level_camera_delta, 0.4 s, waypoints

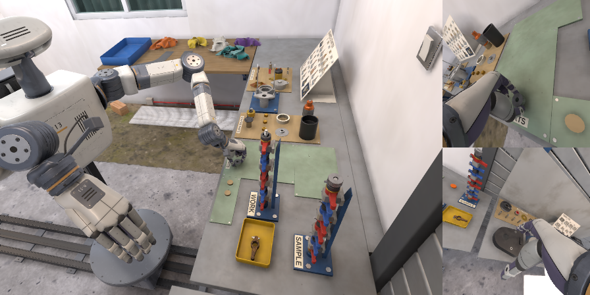R -220 429 258, 0 100 0, 88 0 -48, 96, tips 15 -12 123, 21 106 124, 4 106 125, -13 107 122, -28 104 102. L 4 815 800, 0 100 0, -90 1 -44, 16, tips 15 -24 124, 15 -65 125, 6 -44 69, -9 -40 61, -21 -39 55. Camera 833, -6 67 74, 100 9 0

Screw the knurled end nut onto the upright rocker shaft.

R500500500 L503426494500499500486t501485496i502514495m500500496r500499497l500499498
